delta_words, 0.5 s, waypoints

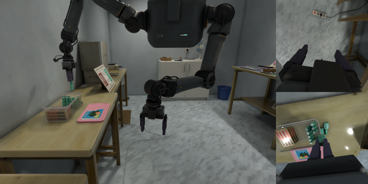R -467 221 1050, -1 100 0, -4 0 100, 14. L 68 394 665, 0 100 0, -95 0 31, 94. Base. Camera 408, 0 29 96, 100 1 0

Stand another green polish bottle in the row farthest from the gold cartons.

R right 10 down 21 near 38 tipleft 1 close 1 L right 0 B500500500
